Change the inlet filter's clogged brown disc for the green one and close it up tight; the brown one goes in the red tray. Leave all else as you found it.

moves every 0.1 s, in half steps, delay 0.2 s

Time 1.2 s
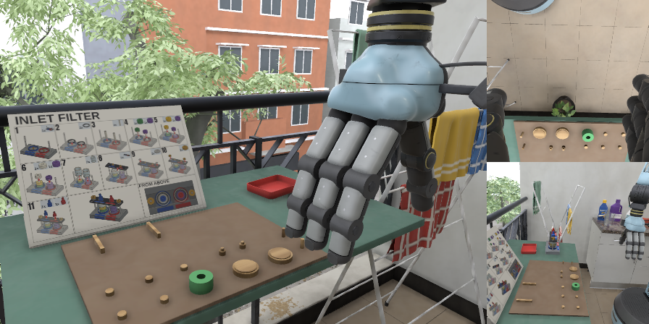C516 R539539344499600500417499444152t500408676i530590678m500590678r470590678e620387336

hold
B503500500
B511500499
B523500497
B535500495
B546500494
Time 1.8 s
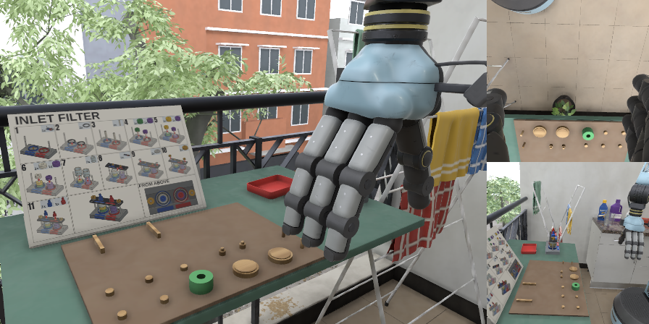C516 R538539347499600500417499444152t500408676i530590678m500590678r470590678e619387338

B555500494
B563500493
B568499491
B571499490
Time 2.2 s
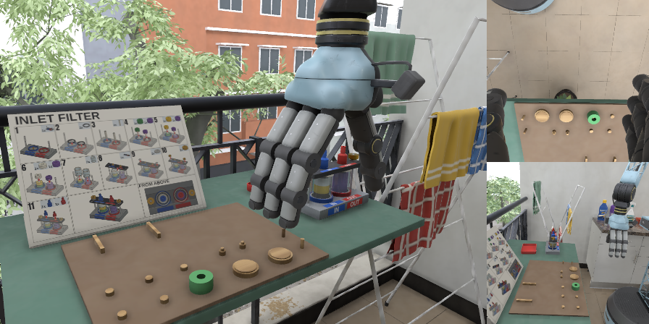C516 R528539365499600500416499446152t500408676i530590678m500590678r470590678e611387353

B571499492
B570500494
B566500493
B560500492
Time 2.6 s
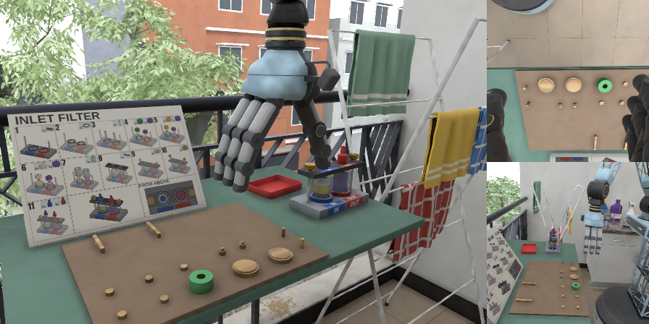C516 R516539390499600500415499448152t500408676i530590678m500590678r470590678e597387378

B552499492
B542500494
B531500497
B519500499
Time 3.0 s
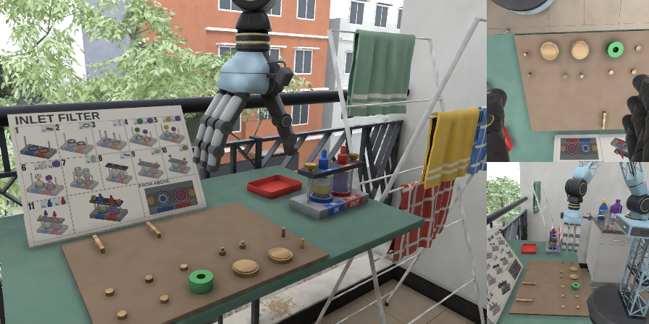C516 R504540416500600500414499450152t500408676i530590678m500590678r470590678e585387401

hold
hold
hold
hold
